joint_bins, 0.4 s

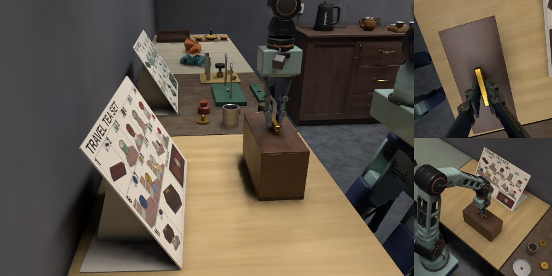R joints -13 16 -13 123 6 42 -94, 420 9 166, 0 1 -100, 100 -1 0, 13. Torso joints 392. Base. Camera 659 846 518, -7 -90 -43, -100 8 0

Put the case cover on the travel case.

129 129 128 128 129 127 127 48 128 128 128 128
